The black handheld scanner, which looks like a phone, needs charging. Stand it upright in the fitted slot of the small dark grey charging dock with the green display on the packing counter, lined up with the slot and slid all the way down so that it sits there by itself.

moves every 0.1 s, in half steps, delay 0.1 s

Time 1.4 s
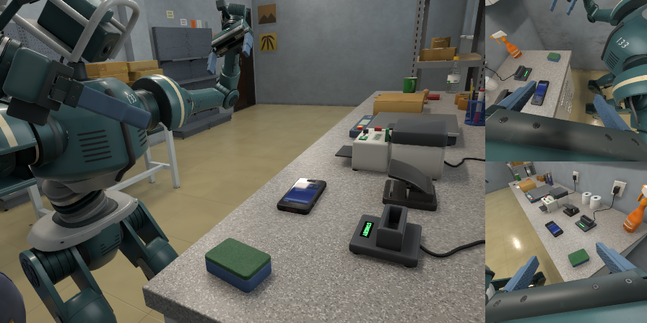C520 R464524353573552545556494417110e389561315 L489514475487561422416535541110e481546552

hold
R506502506502502506500
R515506517507508514500
R525512529511512524500
R532516537515516533500
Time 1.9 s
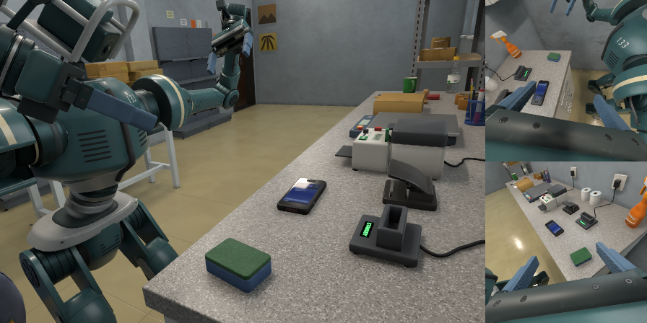C520 R466525355570556544552501415110e391560315 L489514475487561422416535541110e481546552

R536516540518522539500
R540518544518528543500
R542520548518532545500
R542520548516532543500
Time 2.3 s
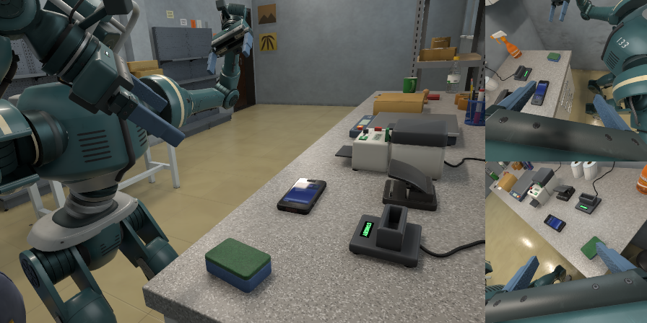C520 R476530366556572540528529408110e408550317 L489514475487561422416535541110e481546552

R540522546514534543500e555458520
R540524546514538541500e551452522
R542524546514540539500
R542526546512540540500e551462532
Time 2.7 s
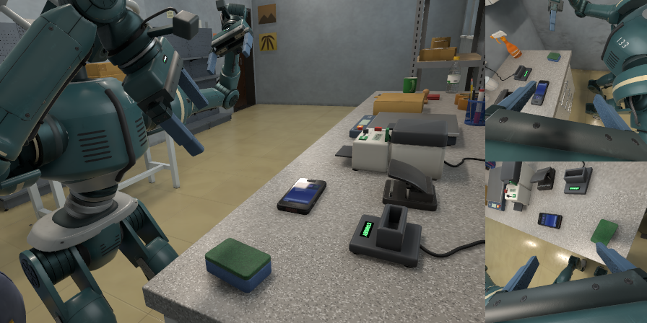C520 R484534375543583535495541409110e417543321 L489514475487561422416535541110e481546552

R542526546512542538500e548456534
R544528548509544534500e548468538
R548532548509546532500
R550534550509548532500
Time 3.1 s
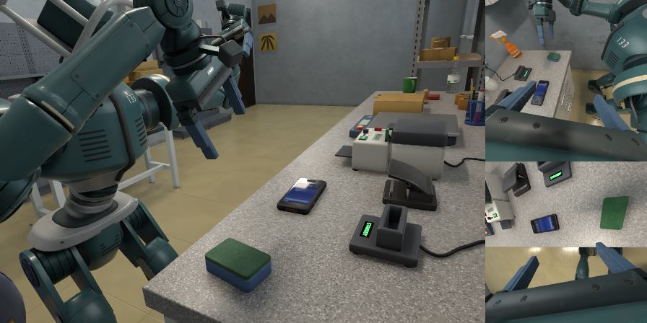C520 R493540386529591530455541421110e429535329 L489514475487561422416535541110e481546552

R550536550509548530500
R550538550509548526500
R554542552509552526500
R556544552509552524500
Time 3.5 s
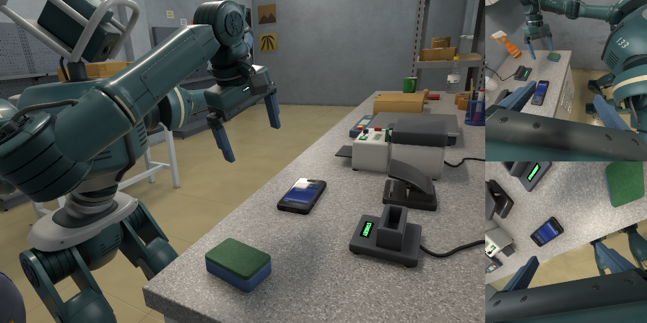C520 R506550399517595528417529452110e443533344 L489514475487561422416535541110e481546552

R556546552509552520500
R556548550511552518500
R556550550513554515500
R554550550513554513500
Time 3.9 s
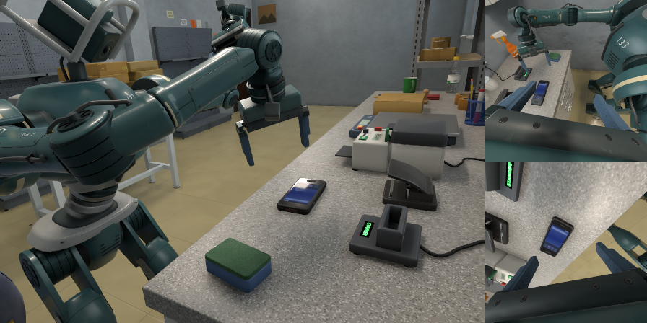C520 R517559409514595529403519486110e449534355 L489514475487561422416535541110e481546552

R550550546515554513500
R548550540517554513500
R540546534517548511500
R529538527514542507500
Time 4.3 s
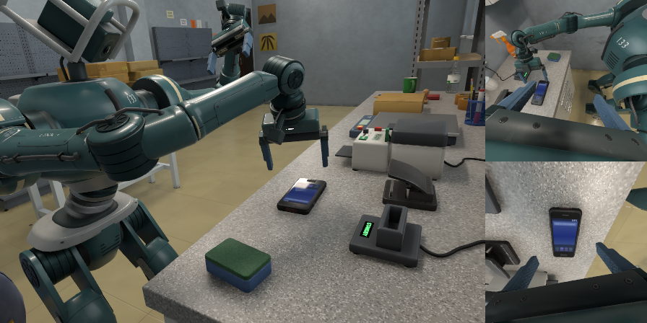C520 R528571419516593533404506528110e454538367 L489514475487561422416535541110e481546552

R519530519510530506500
R513526513506518504500
R508518508504510502500
hold
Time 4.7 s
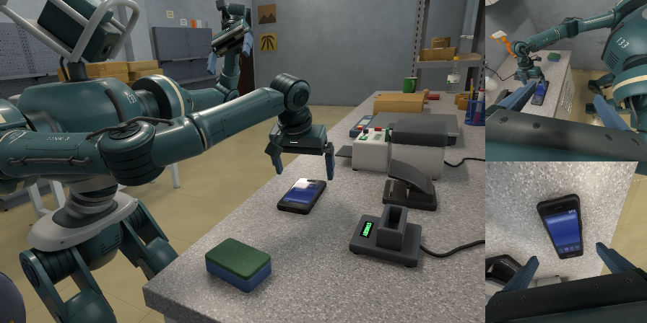C520 R532578423519592536412500547110e455543371 L489514475487561422416535541110e481546552

R500502500
hold
R500500500500500500496
R500506502
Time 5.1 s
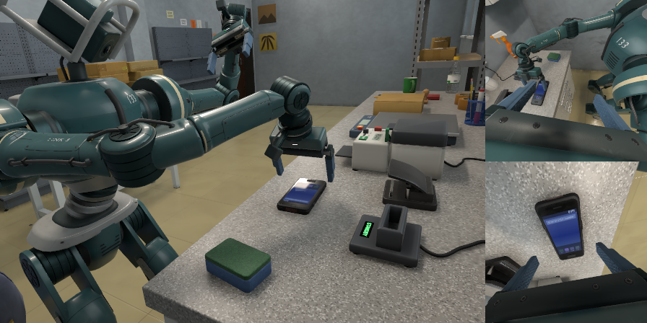C520 R532578423519591536412500548108e455543371 L489514475487561422416535541110e481546552

R498518508500500500489
R499534516
R503546520500498500497
R505546520
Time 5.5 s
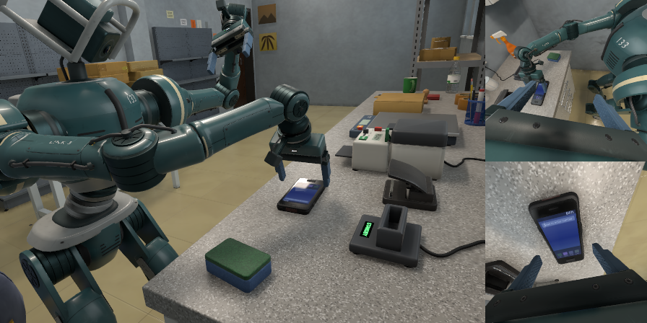C520 R532585426519591536412500547094e456546373 L489514475487561422416535541110e481546552

R505536516
R504522510
R502512504
R502506502
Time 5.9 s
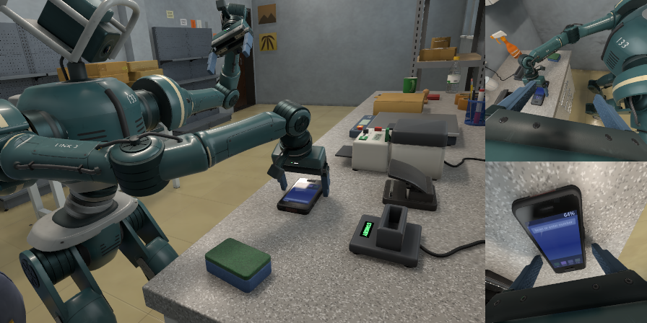C520 R533590428519591536412499547094e456549375 L489514475487561422416535541110e481546552

hold
R500500500
R500500500500500498460
R500500500500500498460
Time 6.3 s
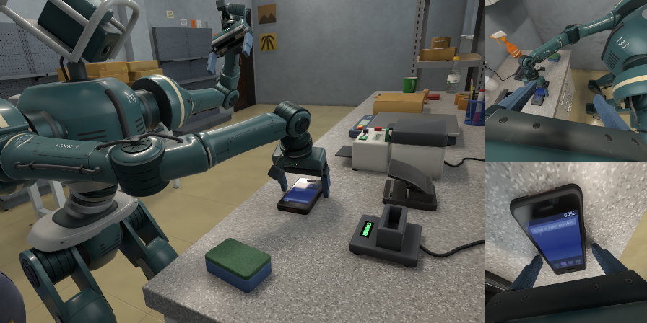C520 R533591428519591536412500547094e456549375 L489514475487561422416535541110e481546552

R500500500500500500460
R500500500500500500460
R500500500500500500460
R498500502500500500490
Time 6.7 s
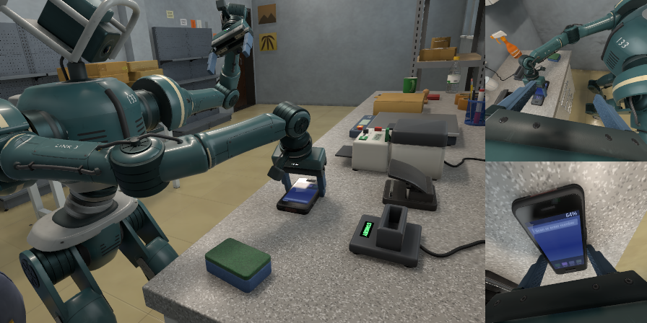C520 R534591428519591536412500547074e456549375 L489514475487561422416535541110e481546552

R498500502500500500490
R500500500500500500490
R500500500
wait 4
R500486500
R502470498
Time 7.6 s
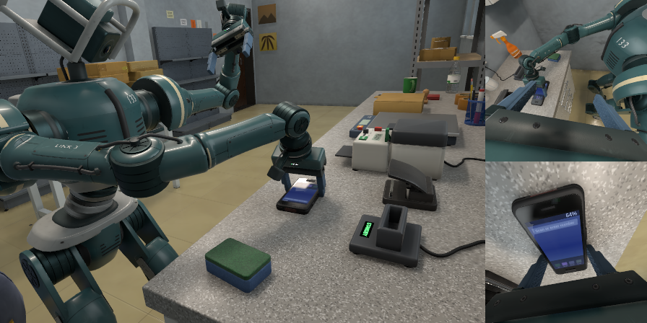C520 R533591428519591536412500547074e456549375 L489514475487561422416535541110e481546552

R504456494494494494500
R506450490489488486500
R507456488485484481500
R509462486481482477500
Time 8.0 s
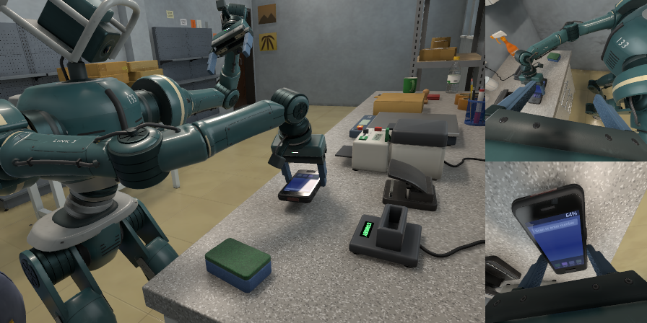C520 R534581427524592532409509541074e456543373 L489514475487561422416535541110e481546552

R509466482477480477500
R509468480477480479500
R509472482481484483500
R509476484487488489500
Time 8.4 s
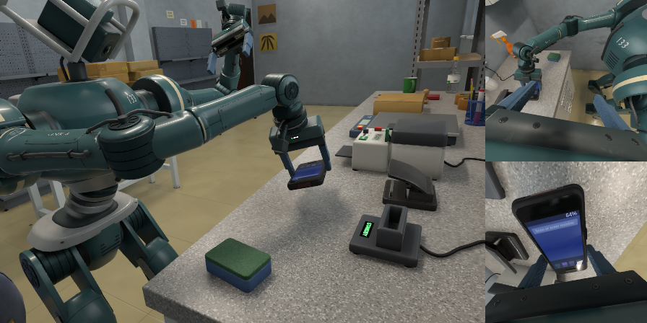C520 R537574423535591521408530524074e455538370 L489514475487561422416535541110e481546552

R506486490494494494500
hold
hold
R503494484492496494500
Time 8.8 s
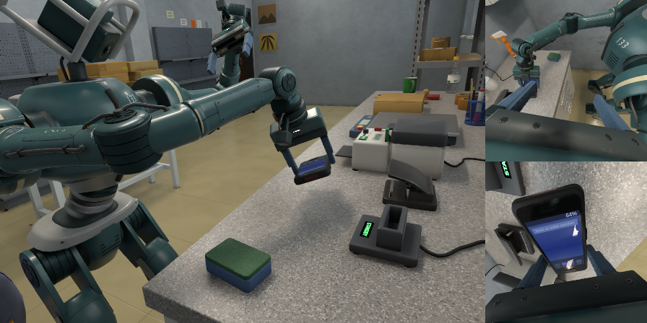C520 R538572421538591519408534519074e455537370 L489514475487561422416535541110e481546552

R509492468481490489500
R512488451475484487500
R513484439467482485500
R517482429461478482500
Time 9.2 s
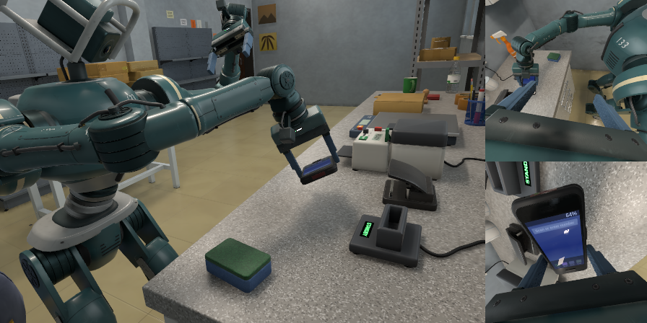C520 R540570413544589509410544505074e454534366 L489514475487561422416535541110e481546552

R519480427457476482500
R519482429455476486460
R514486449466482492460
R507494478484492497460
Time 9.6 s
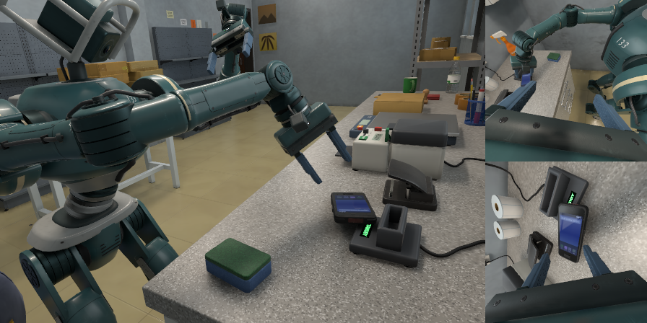C520 R543566399554584492417551478064e452531362 L489514475487561422416535541110e481546552

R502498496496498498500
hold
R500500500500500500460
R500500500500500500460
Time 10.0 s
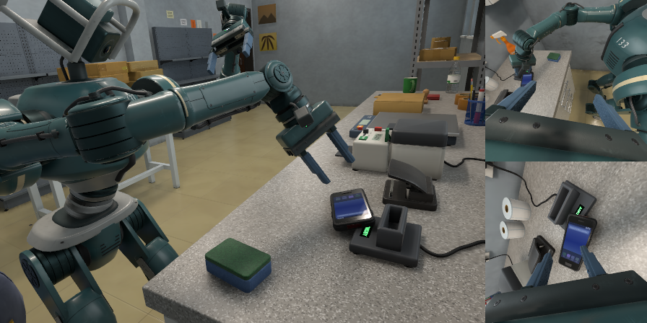C520 R544565396556582488419551471050e451530361 L489514475487561422416535541110e481546552

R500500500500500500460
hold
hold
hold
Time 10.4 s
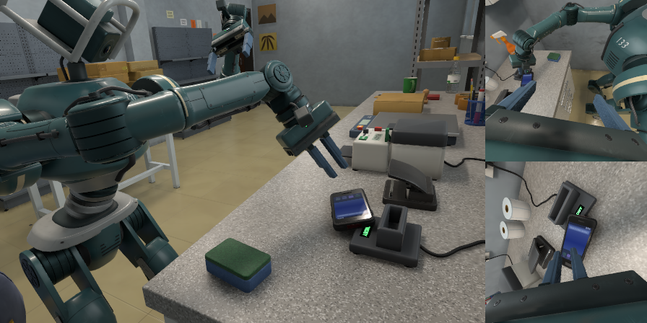C520 R544565396556582488419551470009e451530361 L489514475487561422416535541110e481546552

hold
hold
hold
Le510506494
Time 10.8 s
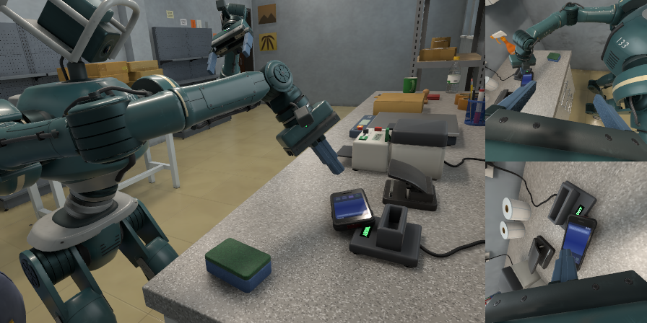C520 R544565396556582488419551470000e451530361 L489514475487561422416535541110e481546552

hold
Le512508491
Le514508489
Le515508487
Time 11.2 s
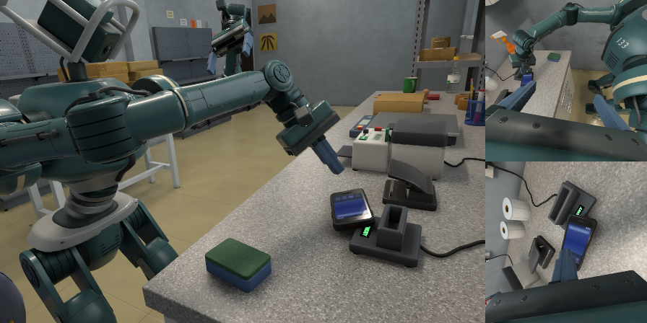C520 R544565396556582488419551470000e451530361 L489514475487561422416535541110e484548550

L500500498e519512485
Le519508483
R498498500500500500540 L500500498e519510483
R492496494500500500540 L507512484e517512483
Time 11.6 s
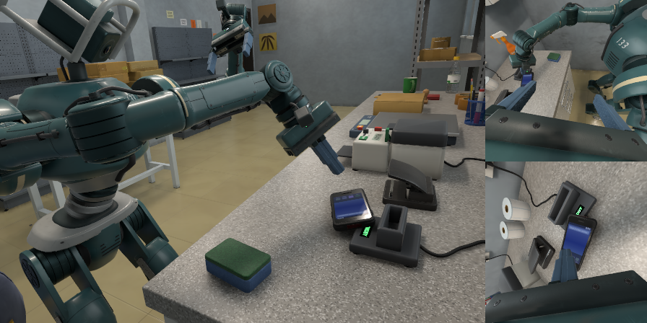C520 R544565396556582488419551470000e451530361 L489514475487561422416535541110e487549548

R483494485500500500540 L520526465500498502500e510514490
R475490477502500502540 L532540447502496504500e506512494
R467488473502500502540 L539550434502496504500e504508496
R461486468502500502540 L547560424504496504500
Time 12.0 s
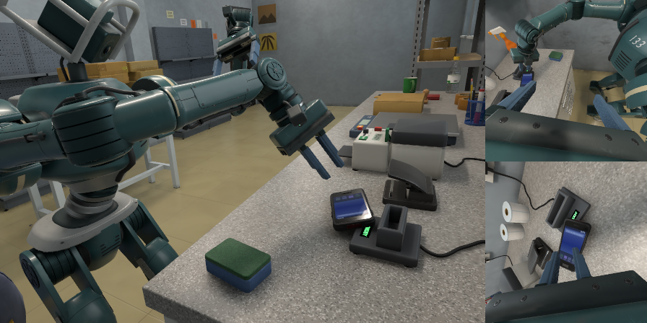C520 R539563392556582489419551471034e448529354 L496522464487562422414532540110e490552545

R456484462502500504540 L550568416506494504500
R448484456502500506540 L552570414506492504500
R442486451502500508540 L556572411508492504500
R436488445504500508540 L556570411512490501500
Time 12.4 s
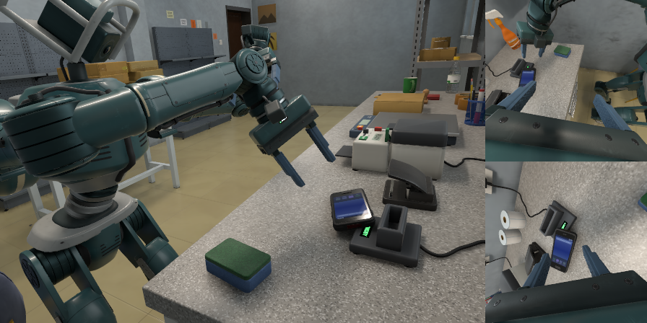C520 R528559382553584490417549472070e440527342 L507538445488566425411527537110e497554537

R429486441504500508540 L556570409514490501500
R425488437504500508500 L556566411518488499500
R423490435504500510500 L558566411524486497500
R421492433504500510500 L562562411530486495500
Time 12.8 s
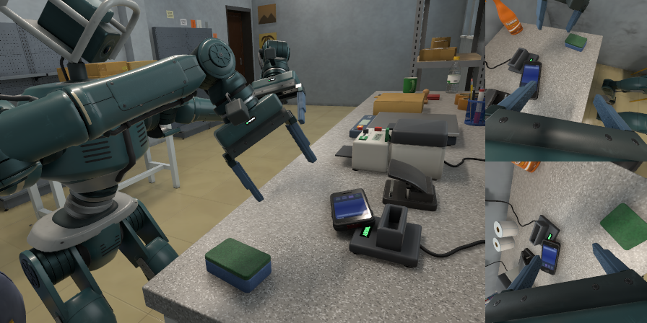C520 R514557370549587492415546473102e430527332 L519551428493574433408522534110e506559523

R419492430504500508500 L564558409536484492500
R421492431504500506500 L562550415542482490500
R421494435502500506500 L561542423549480486500
R427496439502500504500e423504469 L553532436551480482500
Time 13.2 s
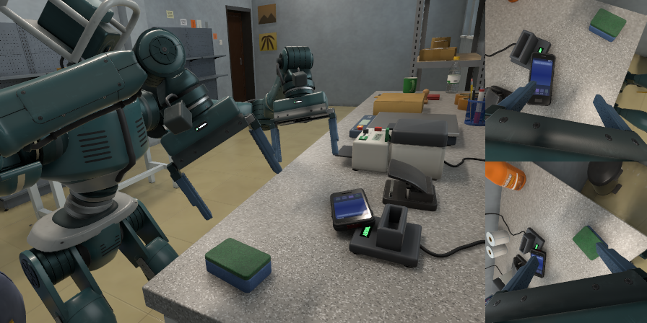C520 R496555355545589495413543474110e413529320 L532563409503590457406517529110e514556497

R433498441502500504500e423504475 L548524450553480480500e495428384
R442496451 L541520466553482478500
R452498460 L537516478551482478500e478416405
R473498477 L528512489545484478500e473420423
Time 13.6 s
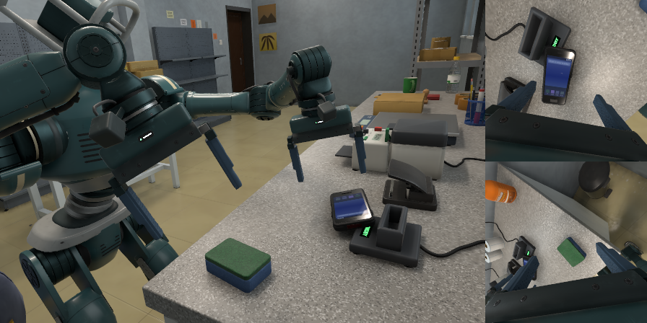C520 R481554342544590496413541474110e393531314 L543570398521598502405520523110e513537466

R492500492 L524506499537486480500e471454435
L516512503527490487500
L512516501518494491500
L504512502508496496500
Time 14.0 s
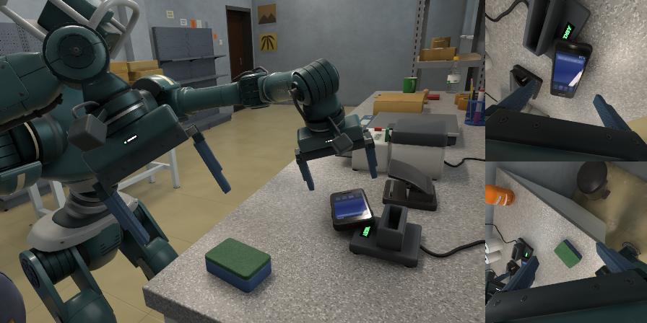C520 R480554341543590496413541474110e392531313 L547572398530592526405526520110e508532455

hold
hold
hold
L506512504500500500491
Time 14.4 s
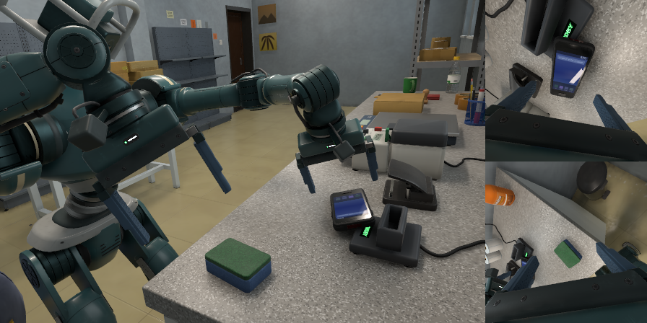C520 R480554341543590496412541474110e392531313 L547573398531591526405526520110e508532455

L513528511498498502481
L517546517498496504500
L519554519498496504488
L517548515
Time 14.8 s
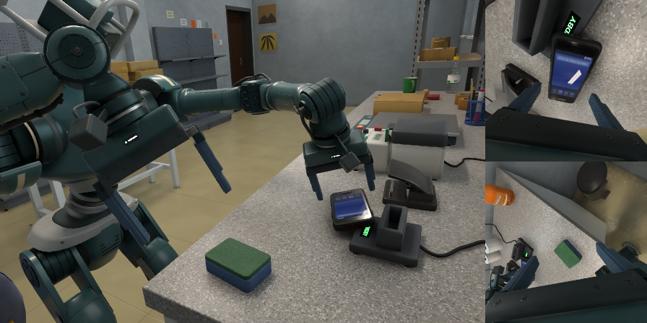C520 R480554341543590496412541474110e392531313 L550582402528592526404524517088e509537458

L512536509
L506522506
L502512504
L502504502
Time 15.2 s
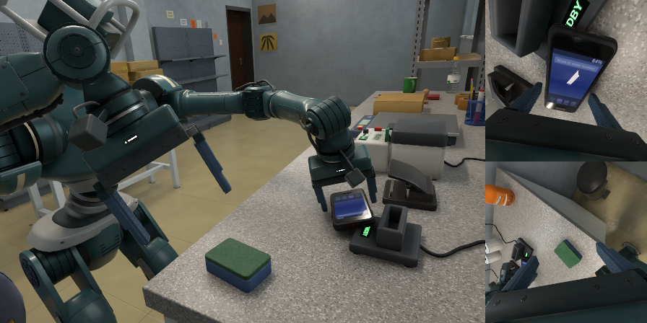C520 R480554341543590496412541474110e392531313 L552587403528592526404524517088e510540459

hold
hold
L498500500500500500460
L498500500500500500460
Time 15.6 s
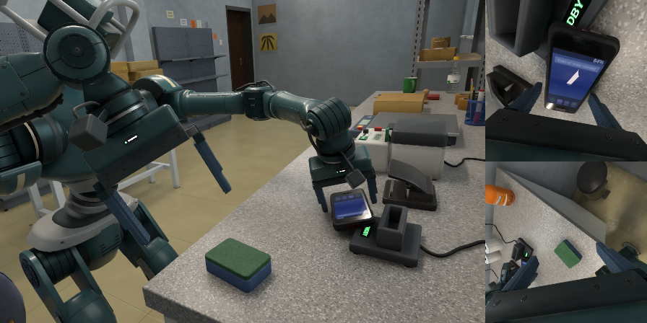C520 R480554341543590496412541474110e392531313 L552587403528592526404524517084e510540459

L500500500500500500460
L500500500500500500460
L500500500500500500490
L500500500500500500490
L500500500500500500490
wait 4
L500486500
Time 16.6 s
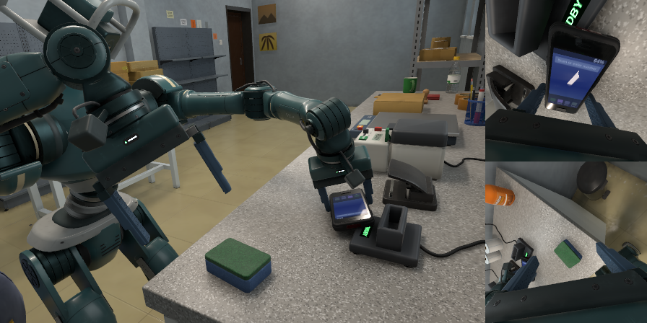C520 R480554341543590496412541474110e392531313 L552587403528592526404524517074e510540459

L500470498
L502456494494496494500
L504452494487490487500
L506454492481486483500
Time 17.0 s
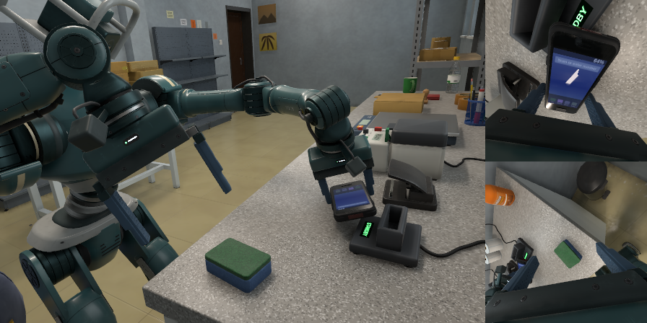C520 R480554341543590496412541474110e392531313 L552581403530592524405528514074e510537459

L504462490477484481500
L505464488475482479500
L503466488475482481500
L503470488479486485500
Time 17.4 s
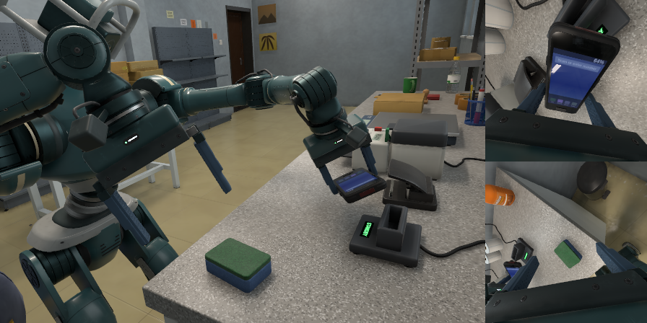C520 R480554341543590496412541474110e392531313 L553572400543590512410544493074e512533466

L504476490486490491500
L502486494492496494500
L500494498
hold
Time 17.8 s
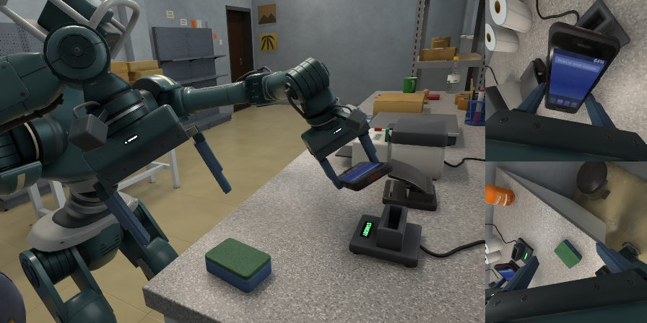C520 R480554341543590496412541474110e392531313 L554568399547588507413547486074e512532467

hold
L502496492490494494500
L503492484481490489500
L505488478473486485500
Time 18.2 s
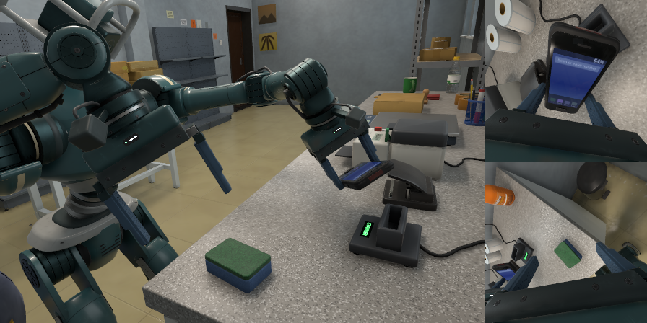C520 R480554341543590496412541474110e392531313 L554568398549587504415549481074e512532467

L505486470465482480500
L504484464459480478500
L502480462453480476500
L502478462451478476500
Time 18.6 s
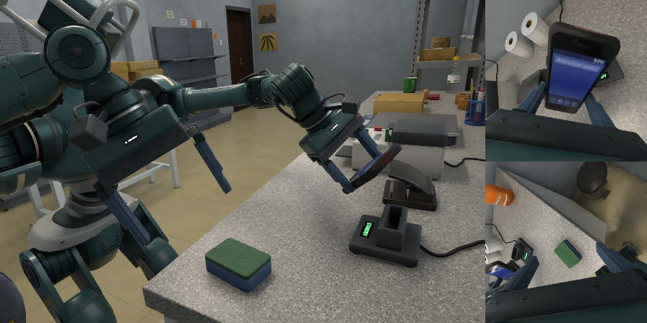C520 R480554341543590496412541474110e392531313 L556565391563577490428553455074e513534469

L502478462451480478500
L500476462447482480500
L500474464445484482500
L501476466445488488500
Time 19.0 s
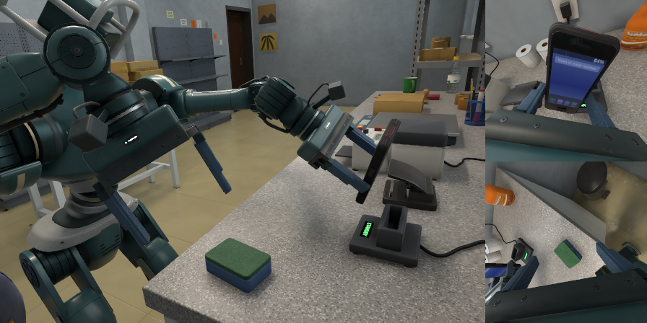C520 R480554341543590496412541474110e392531313 L556559382578556472447537424074e514539471

L500480466446492492500
L509488470452496498500
L513498471458502504500
L517506477472504505500
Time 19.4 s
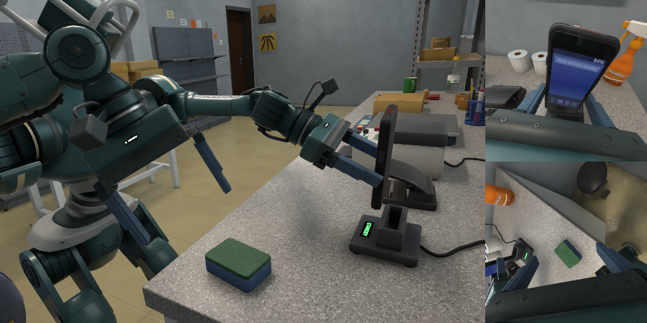C520 R480554341543590496412541474110e392531313 L558557375580541457450507414074e514546472

L517508483486502505500
L510506490
L502502496
hold
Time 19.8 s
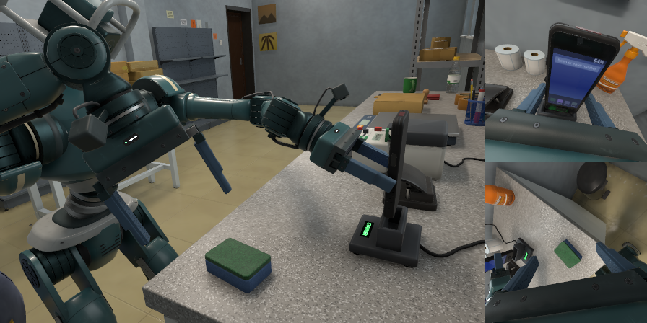C520 R480554341543590496412541474110e392531313 L561558372579540454449501414074e514548471

hold
L500500502
L502504502498500500500
L504508502
L504510502498498500500
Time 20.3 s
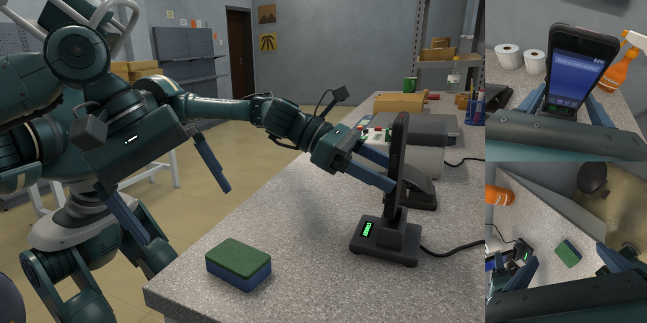C520 R480554341543590496412541474110e392531313 L561559372579540453449500414074e514549472

L502510502498498500500
L502510500
L502508500
L502510500
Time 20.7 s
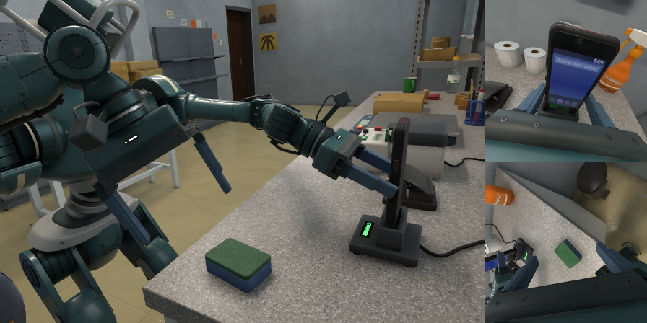C520 R480554341543590496412541474110e392531313 L562562372579540454450499413074e514550472

L502508500
L502508498
L500508498
L500508498
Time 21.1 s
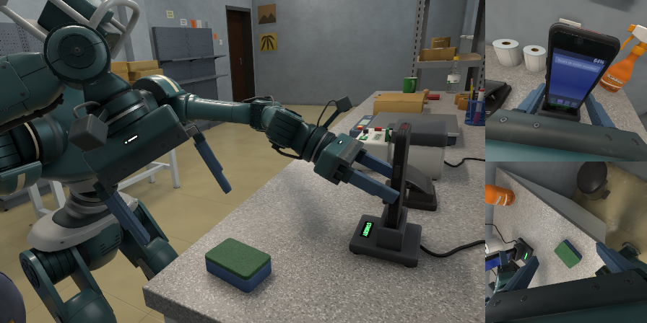C520 R480554341543590496412541474110e392531313 L562564372579540454450499413074e514552472

L500508500
L500510500
L500512500
L500510500
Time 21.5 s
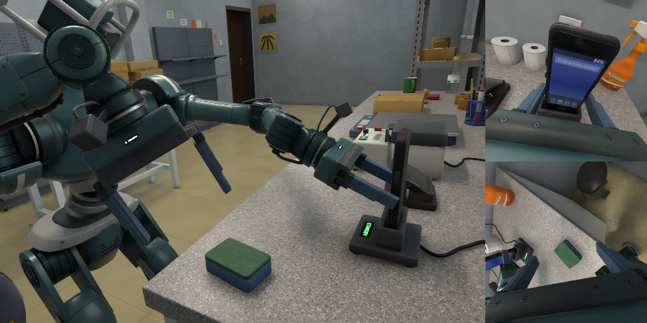C520 R480554341543590496412541474110e392531313 L563566372579540454450499413074e513553472

L500510500
L500510500
L500510500
L500510500
